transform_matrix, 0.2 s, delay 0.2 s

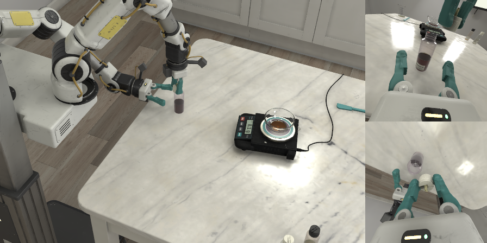R 361 -365 138, 0 0 -100, -69 -72 0, 26. L 384 -311 64, 13 -99 -5, -99 -13 0, 72. Camera -860 -933 1265, 66 29 -69, 42 -91 1
right matrix: 0.725 -0.689 -0.001 0.361 -0.689 -0.725 0.000 -0.365 -0.001 0.001 -1.000 0.138; gripper: 0.026
left matrix: 0.004 -0.991 0.133 0.384 -0.048 -0.133 -0.990 -0.311 0.999 -0.003 -0.048 0.064; gripper: 0.072

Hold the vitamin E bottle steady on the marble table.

right matrix: 0.744 -0.669 0.001 0.383 -0.669 -0.744 0.002 -0.362 -0.001 -0.002 -1.000 0.136; gripper: 0.016
left matrix: 0.004 -0.991 0.133 0.389 -0.049 -0.133 -0.990 -0.344 0.999 -0.002 -0.049 0.055
